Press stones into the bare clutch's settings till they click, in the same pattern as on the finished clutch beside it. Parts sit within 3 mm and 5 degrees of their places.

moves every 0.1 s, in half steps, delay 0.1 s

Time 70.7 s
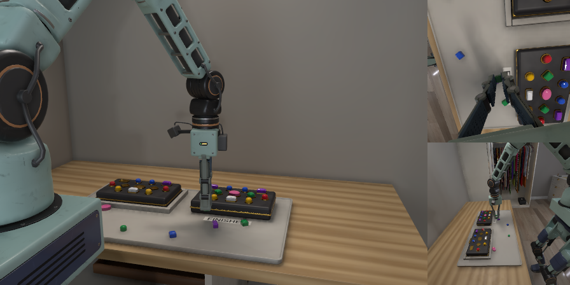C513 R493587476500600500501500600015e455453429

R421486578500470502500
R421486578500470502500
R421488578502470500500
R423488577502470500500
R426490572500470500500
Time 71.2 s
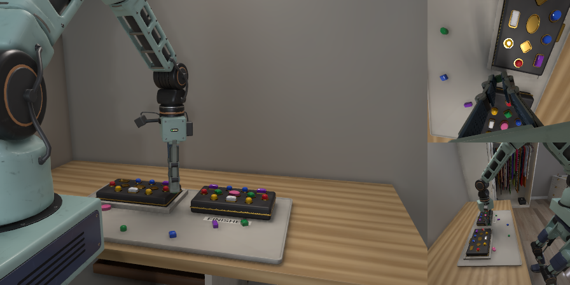C513 R472584496500600500473500596015e445457435

R433492567500468500500
R450496549502468501500
R468500532502472501500
R487502515500484502500
R495500505500494500500
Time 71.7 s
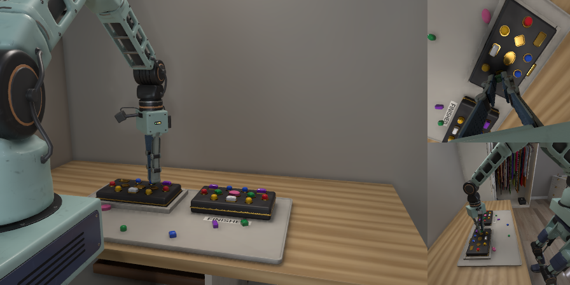C513 R460583508500600500450500586015e441462439

hold
hold
R500512500
R500522500
R500524500
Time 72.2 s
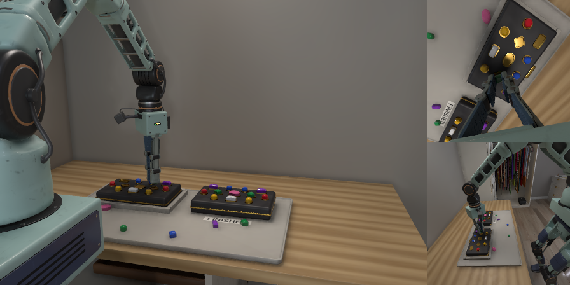C513 R459585508500600500449500586015e441463439

R500516498
R500516500
R500518500
R500526500
R500536500
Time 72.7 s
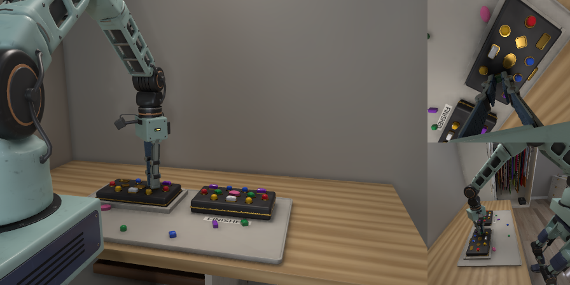C513 R459587508500600501449500586015e442464440

R500536500
hold
hold
R500524500
R500512500
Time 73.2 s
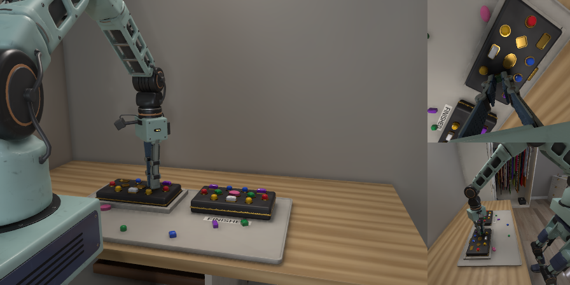C513 R459587508500600501449500586015e442464440

R500504500
R500498500
hold
hold
R500498500500500500510
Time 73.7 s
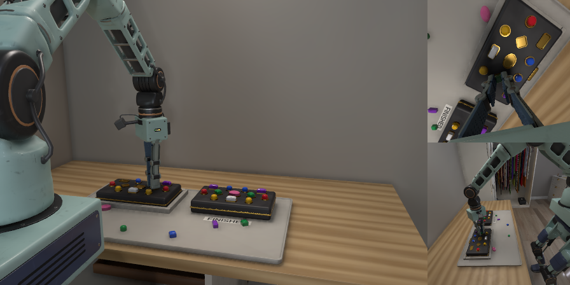C513 R459587508500600500449500586015e442464440

R500498500500500500509
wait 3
R500500500
hold
hold
R501480498
